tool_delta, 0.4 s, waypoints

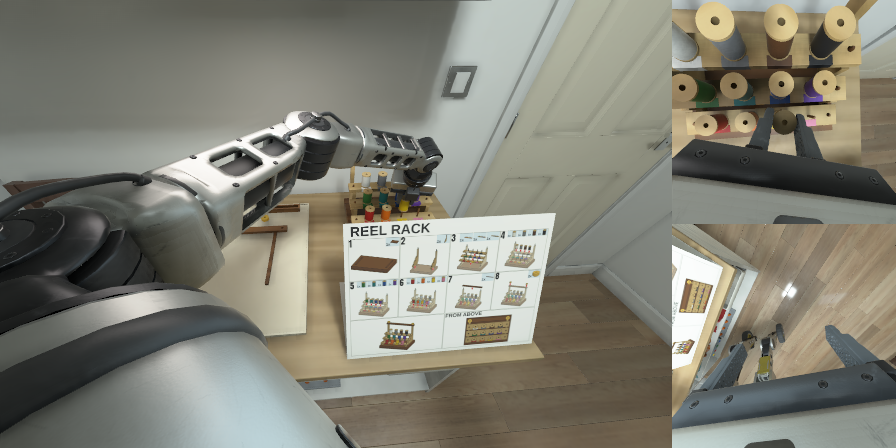R 464 286 -19, 0 100 0, 77 0 -64, 110. L 215 420 559, 8 91 41, 98 0 -19, 29. Base. Head 40 43. Camera 550, 0 68 73, 100 0 0

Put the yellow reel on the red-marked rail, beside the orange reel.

L488500525500500500490 B500500500
